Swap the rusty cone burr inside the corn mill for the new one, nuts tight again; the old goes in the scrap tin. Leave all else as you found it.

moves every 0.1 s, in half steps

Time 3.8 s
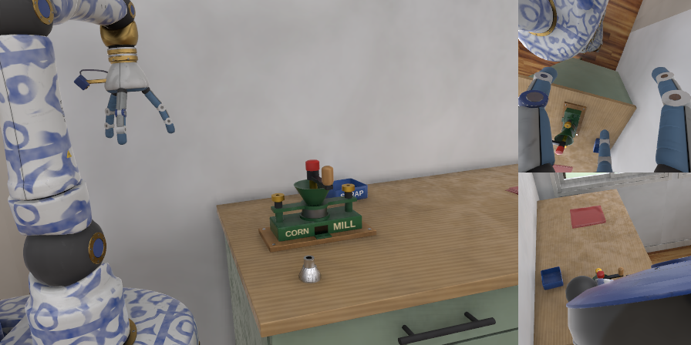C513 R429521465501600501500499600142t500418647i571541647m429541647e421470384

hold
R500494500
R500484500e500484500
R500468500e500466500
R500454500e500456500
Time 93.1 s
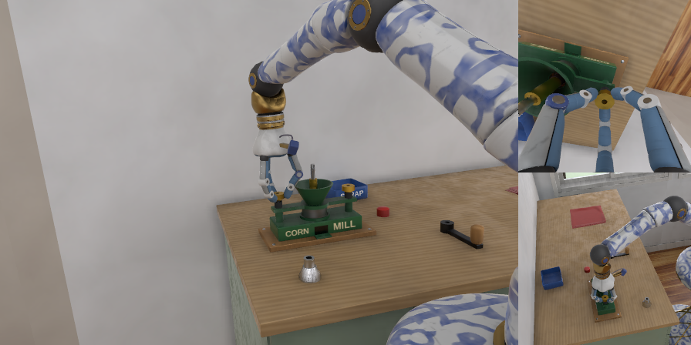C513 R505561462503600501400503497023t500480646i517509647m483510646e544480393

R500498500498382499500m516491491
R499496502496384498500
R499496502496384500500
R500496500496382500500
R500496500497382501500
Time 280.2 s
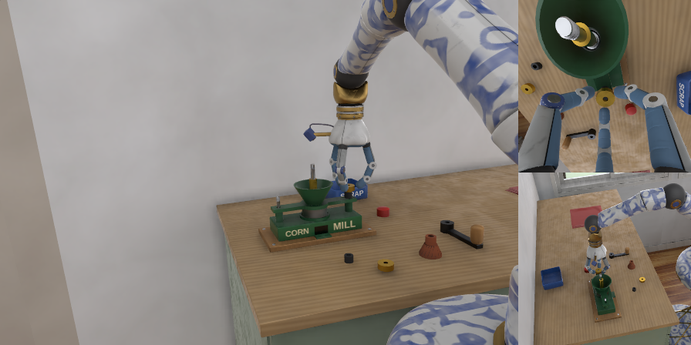C513 R547560470496600500544501590034t500475647i522512646m478512646e556474393

R500506500504378502500e517500506
R500506500504386502500
R500504500504428502500i500501500
R501502498502474501500
R501500498500496500500
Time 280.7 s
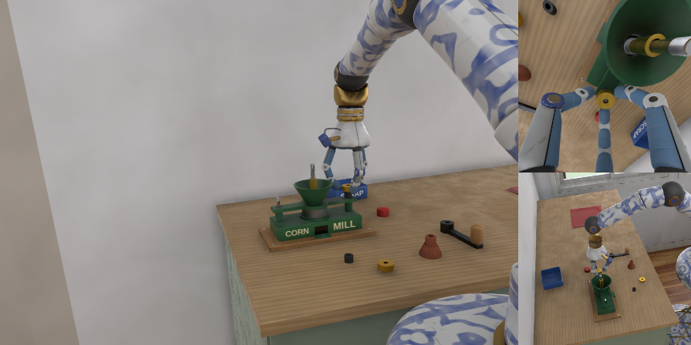C513 R547561470496600500479499598034t500475647i522513646m478512646e560473394

hold
Rt500504499i498499500m502499500
R500500500500502500500t500506499i497498500m504498500
Rt500505500i497498500
R500500500500504500500t500504500i496498500m504498500
Rt500504500i496498500m504498500
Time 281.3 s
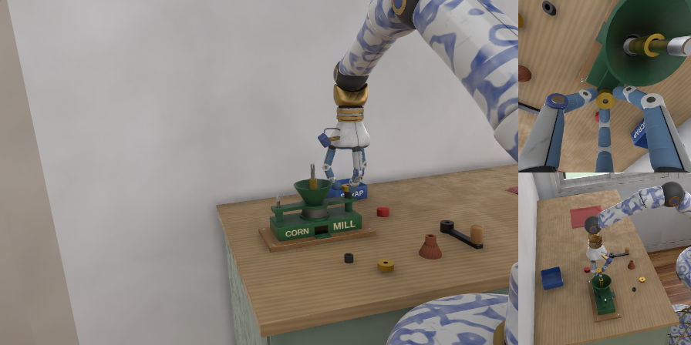C513 R547561470496600500481499598027t500480647i519511646m481511647e560473394

R500500500500504500500t500503499i497498499m504498499
R500500500500512500500t500508496i489494494m511493494
R500500500498552499500t500514493i482490490m518489489
R500500500496594500500t500515492i480490489m520488488
R500500500494616499500m518489489
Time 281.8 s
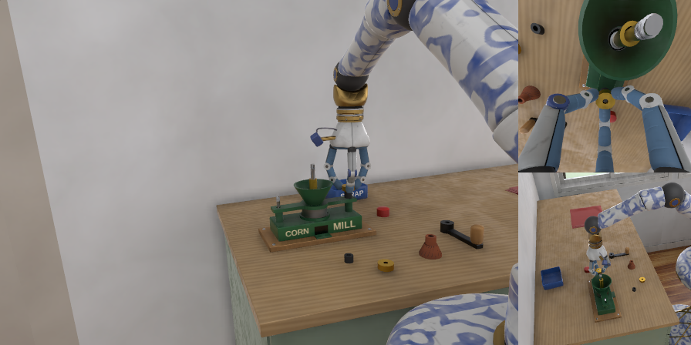C513 R547561470496600500517501598023t500482646i518509646m483510646e557474393

R500498500494620499500t500514493
R502498501495620497500
R503498499495622497500i481492490m518488489
R503498499494622499500
R503498499494622499500
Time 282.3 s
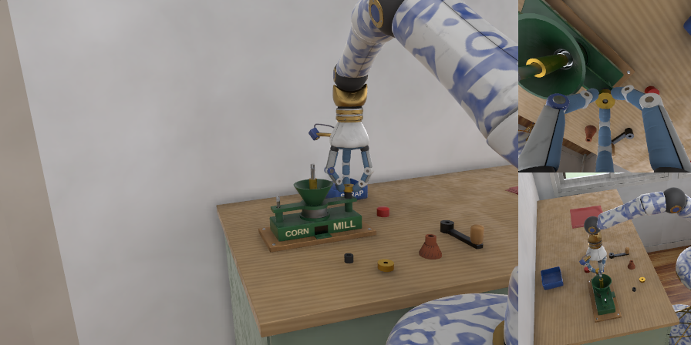C513 R547561470496600500596504529023t500482646i518509645m483510646e551475393

R503498499495620497500
R503498499495620497500
R504498497494622499500
R504498497494622499500
R502498496495622497500i481494491
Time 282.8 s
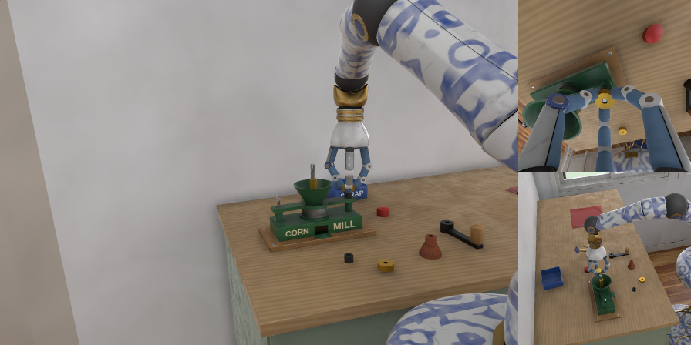C513 R547561471496600500569503428023t500481646i518508645m483510646e545478392

R502498496495614497500
R501498498496572500500
R501498498497528501500i479497491m517486489
hold
Ri478499491m515484489
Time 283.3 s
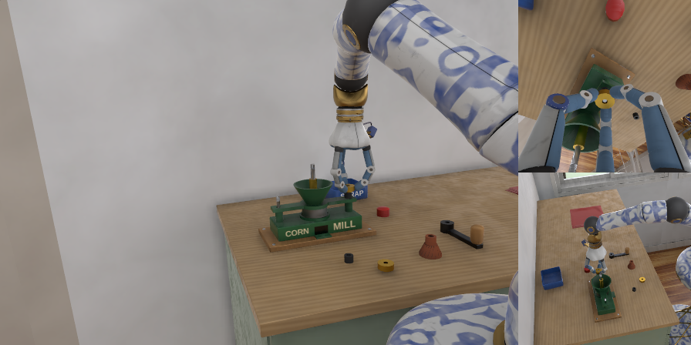C513 R547561471496600500522501402023t500481646i519506645m484512646e542480392

Rt500511495i485495494m513489493
Rt500504498i494499498m504496498
Rt500499500i501500500m500501500
Rt500499500i501501500m499501500
R501498498500502500500t500499500i501502500m499501500
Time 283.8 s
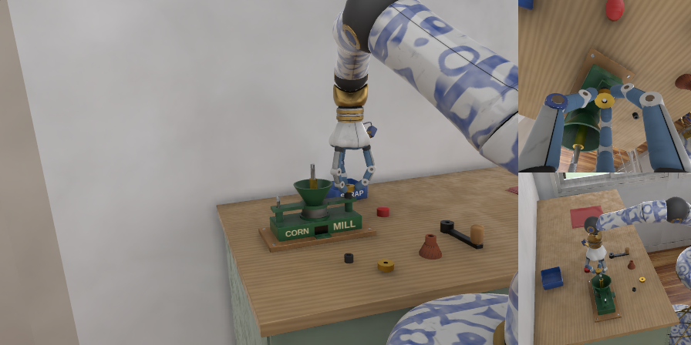C513 R547561470496600500522501402027t500479646i521506645m483513647e542480392

Rt500498500i501502500m498501500
R501496498t500497500i503502500m497501500
R501476498500498500500i502501500e498496495
R501452498500494500500i500501500e501488489
R498440486500486500500t500498500i500502501m498500500
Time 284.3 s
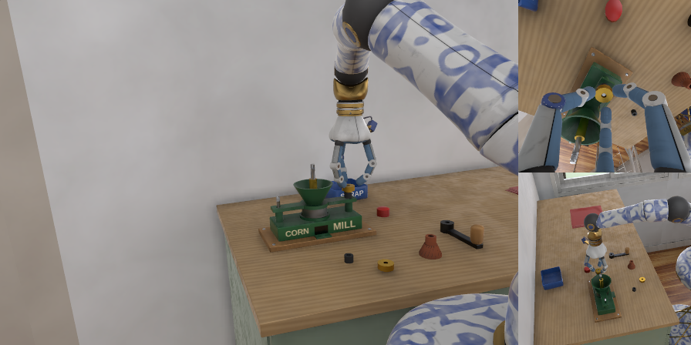C513 R547556470496600500523501403033t500476646i523509645m480514647e542478391

R494440471501480498500i500503501m498500500
R487462443501478498500i500503501m498500500
R482488421501476498500t500499500i500503500
R477518403501474498500i500502500m499499500
R476542394500474496500m499499500
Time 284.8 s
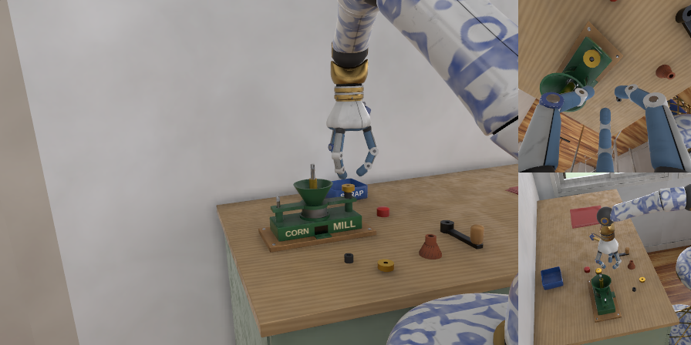C513 R543550454497600501542502409036t500474646i523513646m478514647e541465375

R476562396500474496500
R478574404500474496500
R483582417499474497500
R487584434499476497500
R490570460499478497500
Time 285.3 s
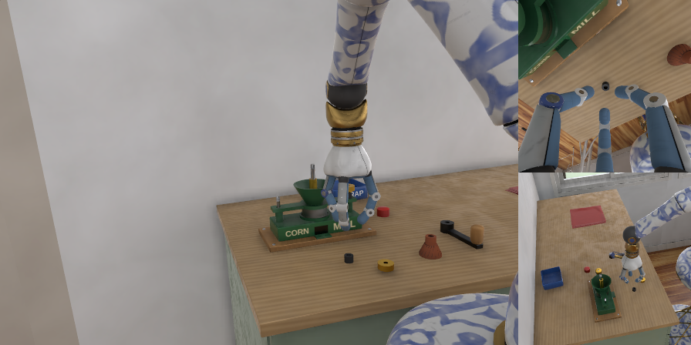C513 R538569431500600501562501422036t500474646i523513646m477513647e539460364

R495552482500478500500
R500526496500486500500
R501508498
hold
hold
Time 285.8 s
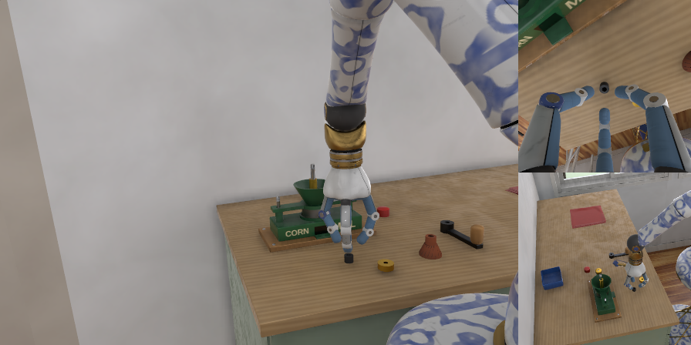C513 R538576428501600501570500429036t500474646i523513646m477513647e538461365

R501520503t500503500i498499500m502499500
R501542503t500502499m502499499
R501544503t500507498i491495497m509495497
R500530500t500502500i497499500m502499500
R501514498t500504499i494497498m506497498
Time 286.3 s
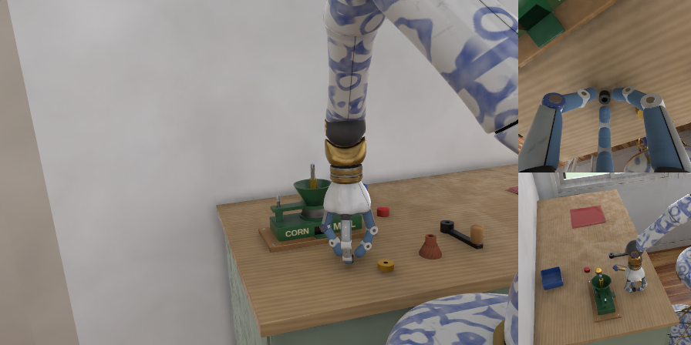C513 R538584429501600501570500428024t500479645i517510645m483510645e536465370

Rt500499501i502501501m498501501
Rt500503500i496498499m504498499
Rt500508497i490494495m510494495
Rt500500501i500500502m500500502
Rt500501502i500500503m500500503
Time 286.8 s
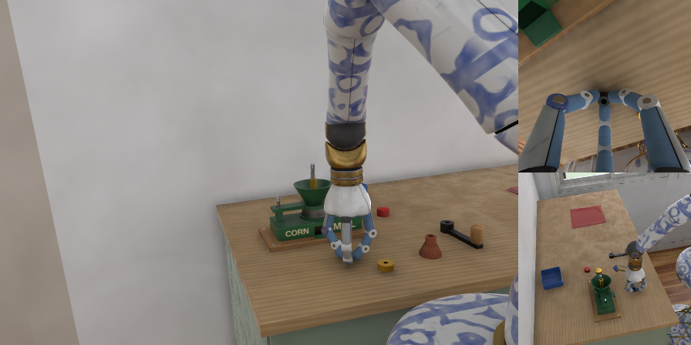C513 R538585429501600501570500428015t500483645i513508644m487507644e536465370

Rt500499501i502501501m498501501
R500500500t500506498i494496497m506496497
R500500500500502500500t500510496i489493494m511494494
hold
Rt500507497i491495496
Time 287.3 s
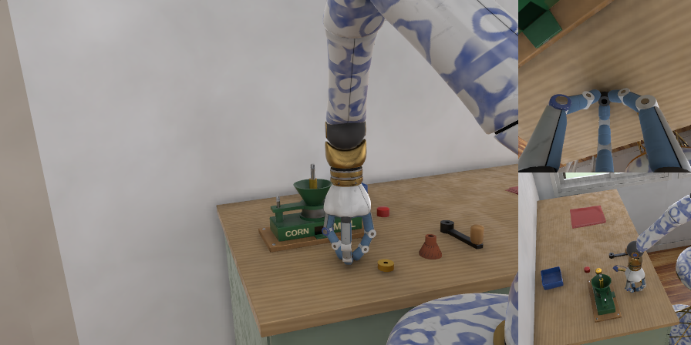C513 R538585429501600501569500428013t500485646i512507645m488507645e536465370

Rm508496496
hold
hold
R500484500500494500500
R499464502500486500500
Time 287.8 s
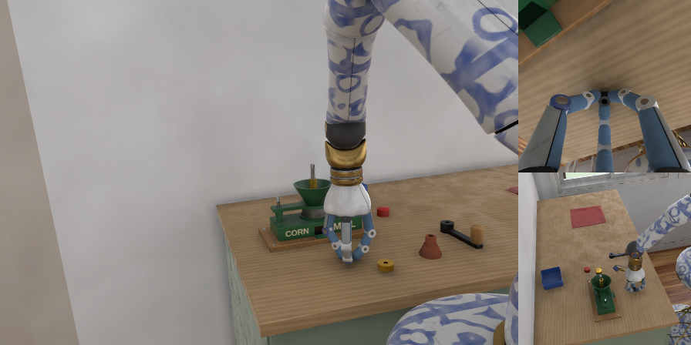C513 R538584429501600501570500429013t500485646i512507645m488507645e536465369

R495440506500474500500
R486420516500464500500
R470408530500458500500
R455406545500456500500
R442418559498454499500
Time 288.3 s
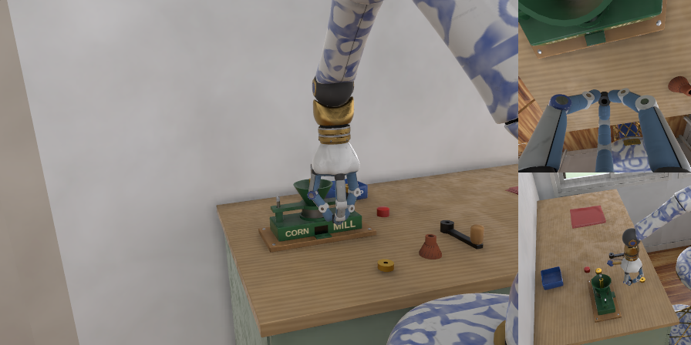C513 R532563435501600502589500455013t500485645i512507645m488507645e541459364

R432430570497454501500
R426446578499454502500
R423460581500452500500
R422478578500454500500
R426496574499456502500
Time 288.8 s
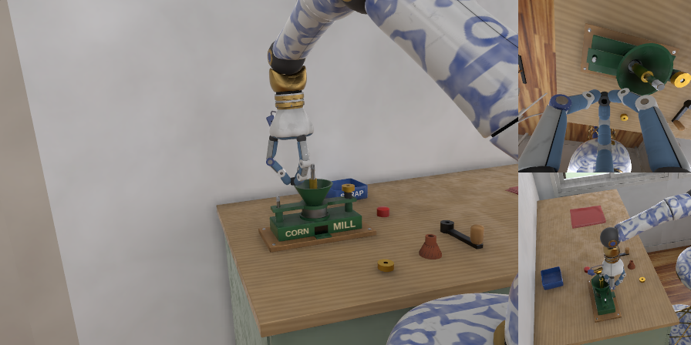C513 R513549454502600501600498495013t500485645i512507645m488507645e535470378

R446514554501458503500
R470524532501462503500
R485518513501476503500
R496508505
Ri491494495m508497497
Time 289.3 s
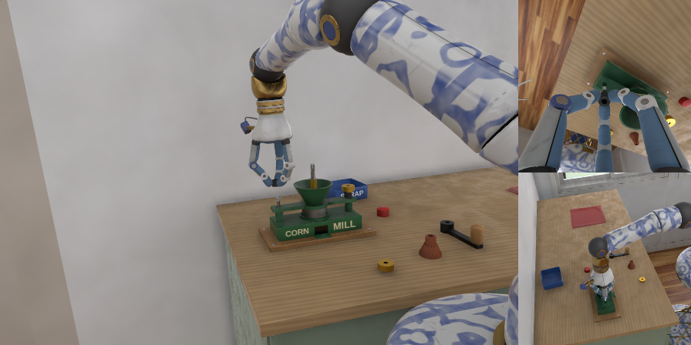C513 R505553462501600501598499521013t500485645i512507645m488507645e533480386

R500500500
hold
hold
R500500500
R500502500
hold
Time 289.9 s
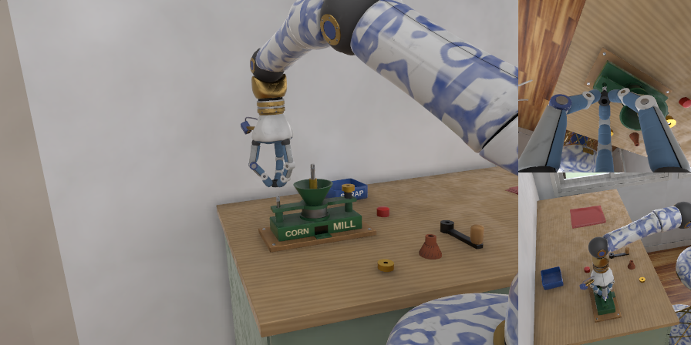C513 R505553462501600501598499521013t500485645i512507645m488507645e533480386

hold
hold
R503512499
R504524495
R503526495
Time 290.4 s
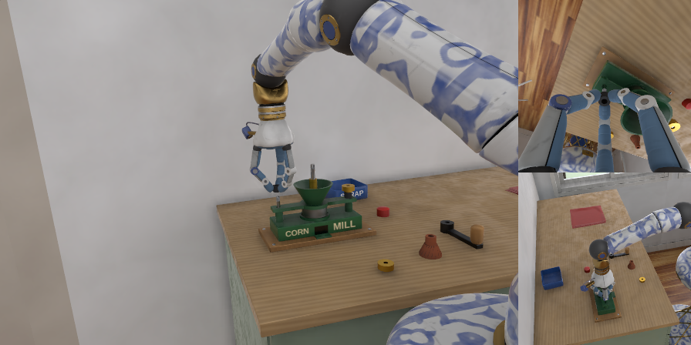C513 R505557462500600501598499521013t500485645i512507645m488507645e533480386

R501518498
R500514500
R502512501
hold
R500502500
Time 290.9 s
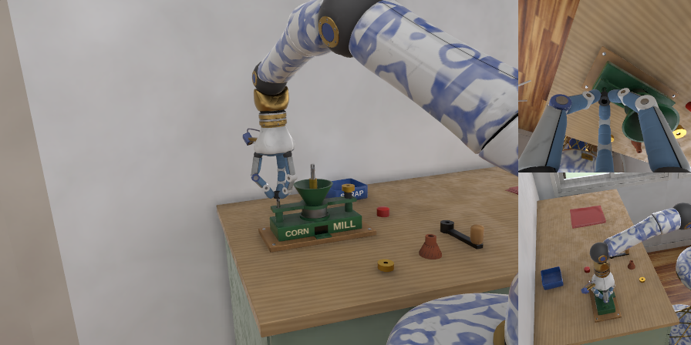C513 R505560462500600501598499521013t500485645i512507645m488507645e532481386

hold
hold
R500506500
R500512500
R500516500
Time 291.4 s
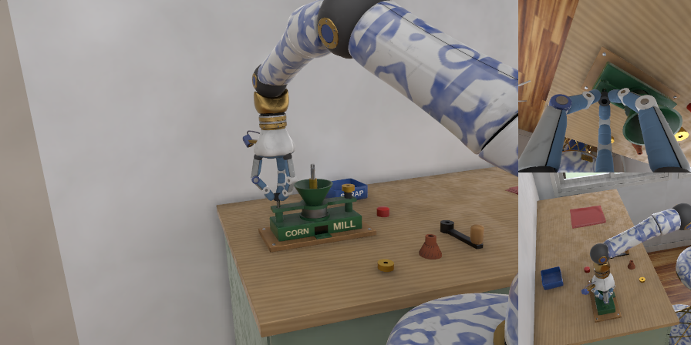C513 R505561462501600501598499521013t500485645i512507645m488507645e532481386

R500514500
R500508500
Rt500506498m509496496
hold
hold
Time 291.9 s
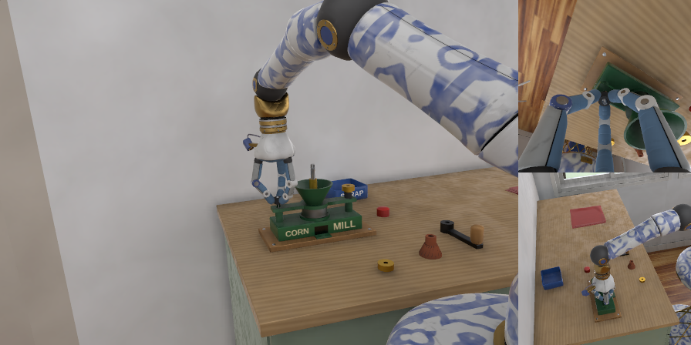C513 R505563462501600501598499521013t500485646i512507645m488507645e532482387

hold
R500508500
R500516500
hold
R500504500
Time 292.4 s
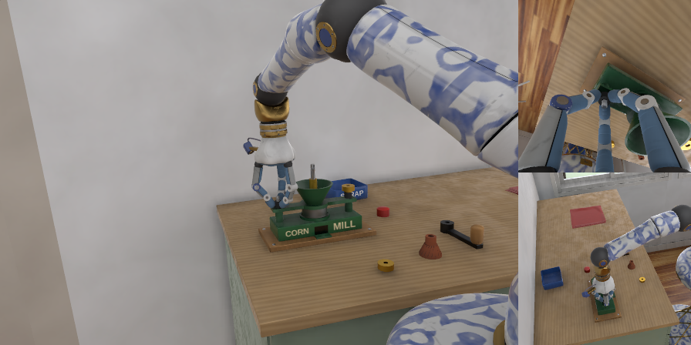C513 R505565462501600501598499521013t500485646i512507645m488507645e532482387

hold
hold
Rt500503499i495497498m505498498
Rt500499500i499500500m501500500
Ri501500500m499500500
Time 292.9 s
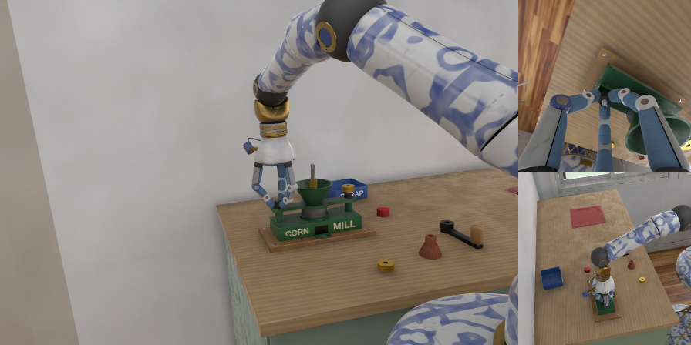C513 R505565462500600501598499521014t500484646i513508646m487507646e532482387

R500498500500502500500t500498500i501501500m499501500
Rt500498500i502501500m498501500
R500494500t500497500i502501500m498502500
R500476500t500492500i508504500m492505500
R501450498500494500500t500492500i508504500m492505500
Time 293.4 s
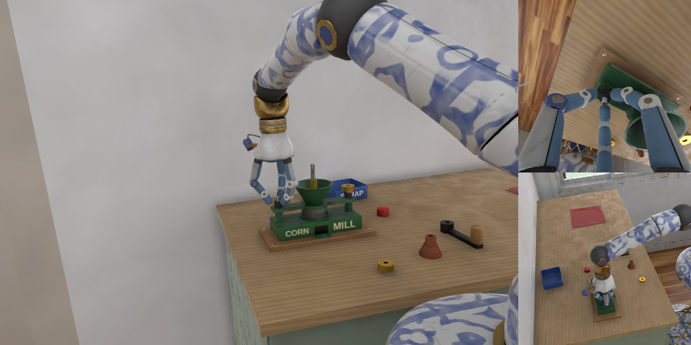C513 R505561462500600501598499521026t500478646i518510646m482511646e532481387

R506422496500476500500
R514408489500456500500i504502501m496502501
R526418477500440500500
R539442463498434499500t500499500
R556470447498430499500
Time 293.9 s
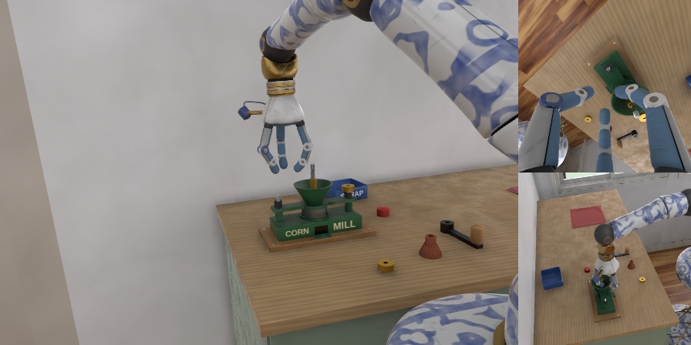C513 R512543456500600501578499563037t500473646i523513647m477514647e539471381

R571496432498426499500
R580522423500424500500
R583542422500422500500
R581554425499422497500
R578562428499422497500
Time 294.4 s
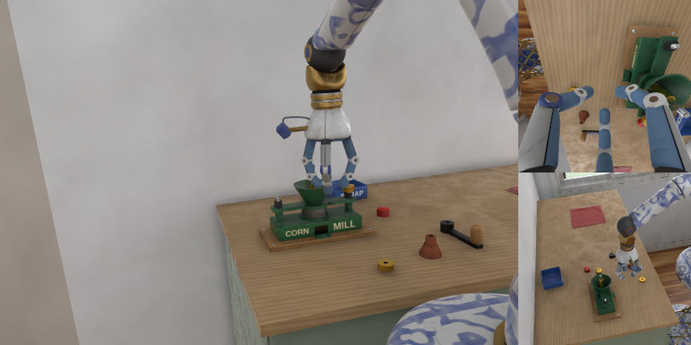C513 R533552436500600502519498598037t500473646i523513647m477514647e554455366

R575568429498424499500
R573572433498424499500
R566576438498426499500
R557574445498430499500
R541562459498432499500
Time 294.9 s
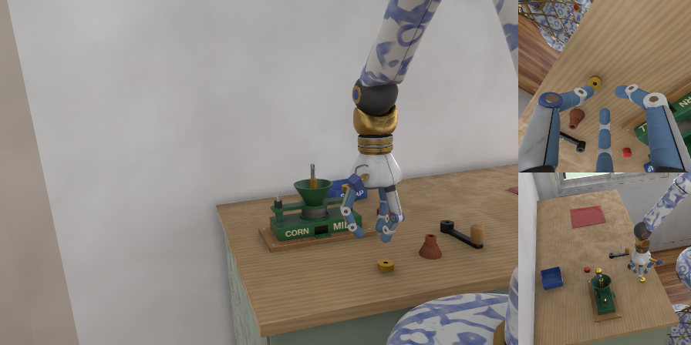C513 R550571420500600501453499588037t500473646i523513647m477514647e563451362

R527544475501438498500
R511524490501460498500
R504508497
hold
hold
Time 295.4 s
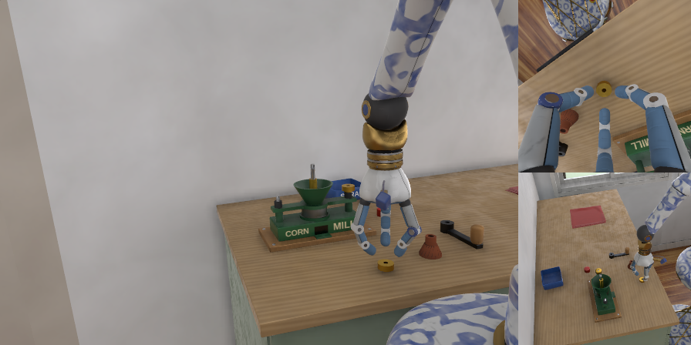C513 R552576418501600501434500575037t500473646i523513647m477514647e564452365

R502522501e487510514
R503544504
R503546504
R502532501
R501516498
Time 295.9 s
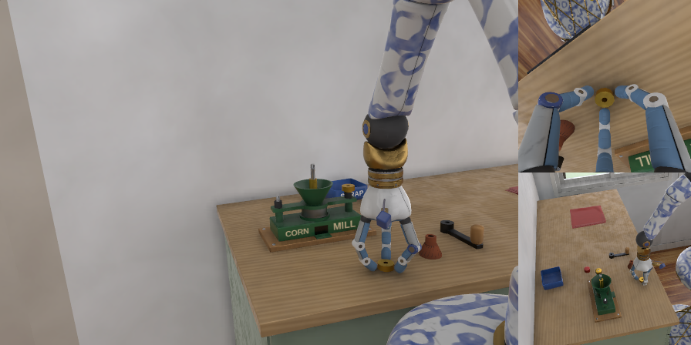C513 R553585418501600501434500575037t500473646i523513647m477514647e561456371

hold
hold
hold
Rt500504500i496497500m505497500
hold
Rt500504500i495497500m505497500
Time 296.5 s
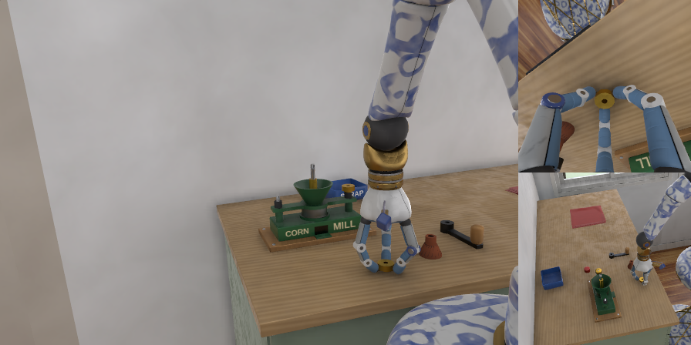C513 R553585418501600501434500575030t500476646i520511647m481511647e561456371

R500500500500502500500t500504501i495498500m505497500
Rt500504501i495498500m505497500
Rt500505500i499500500m501499500
Rt500504498i493496497m507496497
R500500500t500509495i487493493m513492493
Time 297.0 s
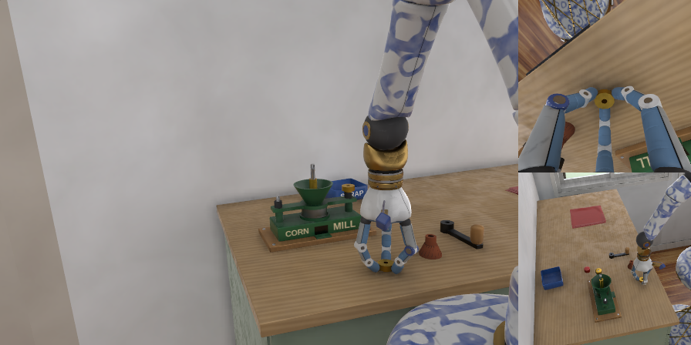C513 R553585418501600501434500576024t500479647i517510647m483510647e561456371

R500498500500498500500t500513493i482489489m518489489
R500486500500488500500i483490491m517490490
R496470503500474500500i484490491
R485452513500452500500
R473438525500432500500
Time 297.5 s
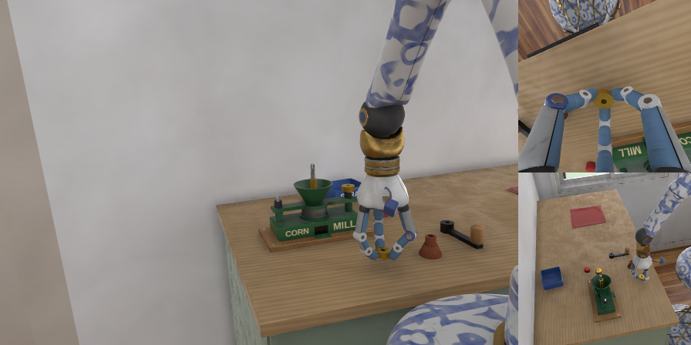C513 R550577420501600501417500556022t500480646i516509646m484510646e563454368

R457430540498420499500
R445430552498416499500
R436434561500414500500
R433438564499412502500
R430442565499408502500
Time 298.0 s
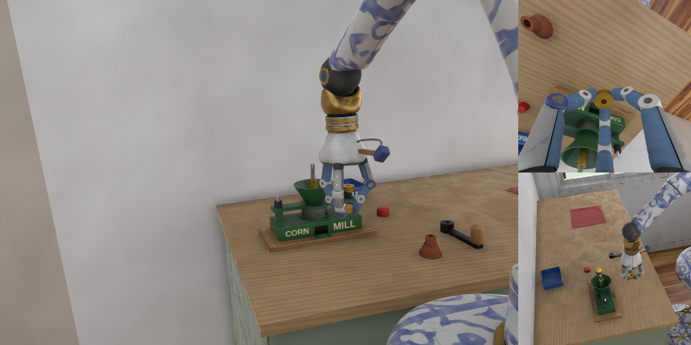C513 R535560434501600500402501481022t500480646i516509646m484510646e563454369

R428448564500406500500
R428454566502406501500
R426458569501408503500
R425466571499408502500
R425476571502410501500
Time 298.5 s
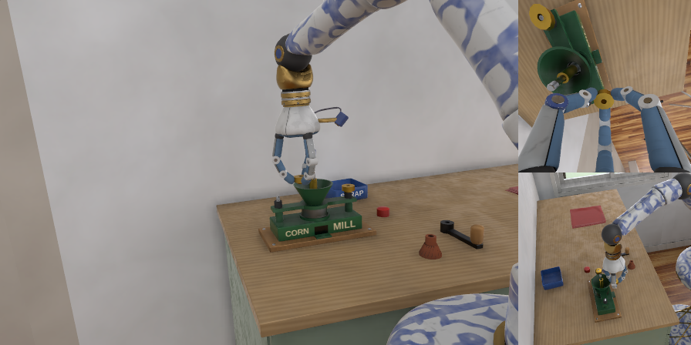C513 R516549452501600500450500413022t500480646i516509646m484510646e558465384

R434492562502414501500
R447508548501418503500
R466524530501420503500
R483528517502426501500
R493518506502454501500
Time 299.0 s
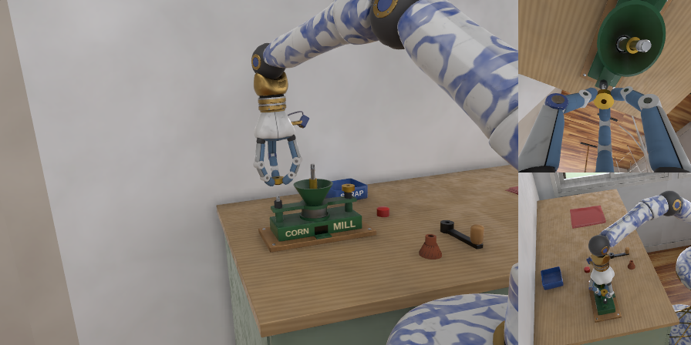C513 R506552462501600500518500402022t500480646i516509646m484510646e552479396

R497506501
R501500498502498501500
Ri485490492m515490491
R500500500
R500502500
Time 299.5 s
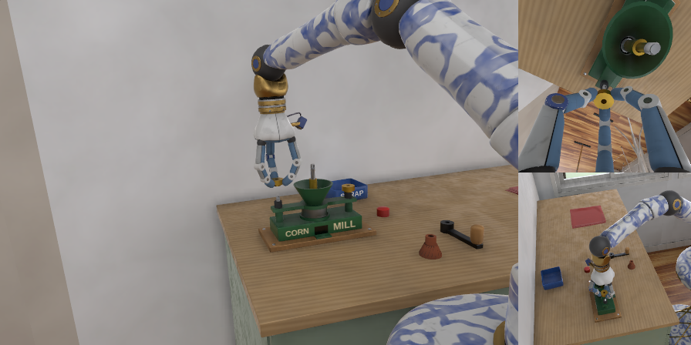C513 R505553462500600501521501402023t500480646i517509646m484509646e553479396

R501516498
R501528498
R501528498
R500522500
R500514500
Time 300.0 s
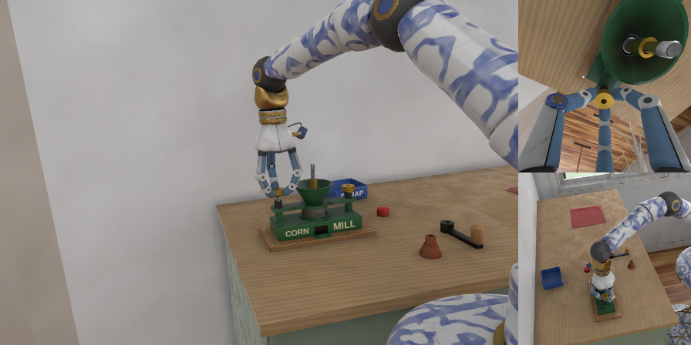C513 R505559461501600501521501402023t500479646i517509646m484509646e553480397

R500512500
hold
hold
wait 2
R500502500
R500506500500506500500
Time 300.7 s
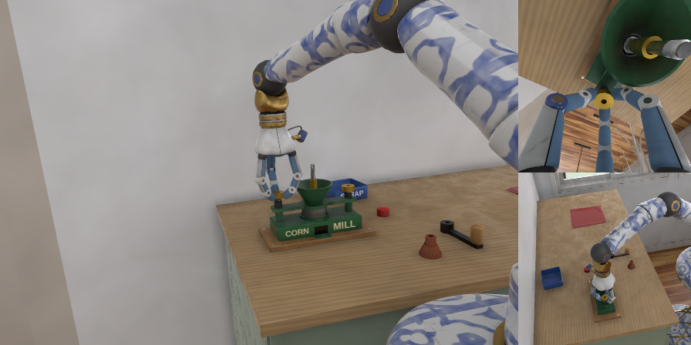C513 R505560461500600501521501402023t500480646i517509646m484510646e553480397

R500506500500542500500
R500502500500584500500e481494489
R500502500500604500500m514489492
R500502500500608500500
R500502500498608499500
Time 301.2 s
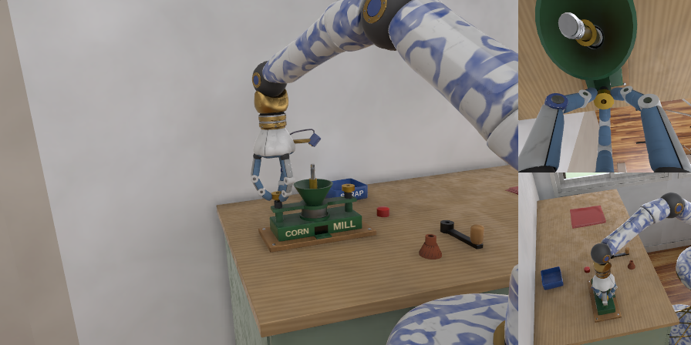C513 R505561461500600501445501416023t500480646i517509646m484510646e549479395

R500502500498608499500
R500502500500608500500
R500502500500608500500
R500502500500608500500
R500504500498608499500
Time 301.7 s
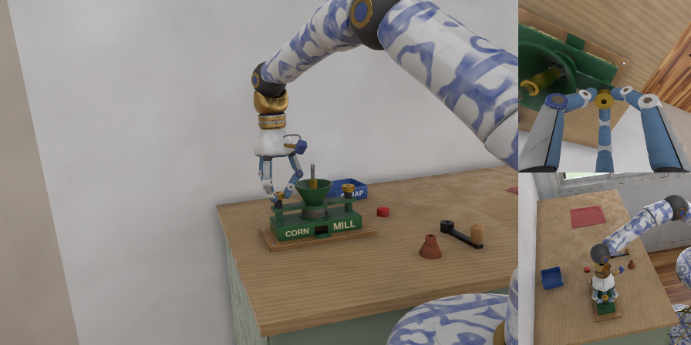C513 R505561462500600501400500499023t500480646i517509646m484509646e544479393

R500504500500608500500
R500504500500608500500
R501502498500606500500
R500504500497606501500
R500504500500608500500
